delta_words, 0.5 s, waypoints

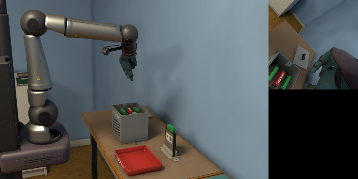R -15 362 1379, 27 96 11, -34 -1 94, 13, tips 15 27 124, 15 66 125, 7 44 74, -10 40 66, -22 39 59. Camera 1493, 0 29 96, 100 -1 0

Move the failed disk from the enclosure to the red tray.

R left 1 down 46 away 5 tipaway 0 open 23t500485500i500515500m500500500r500500501l500500500
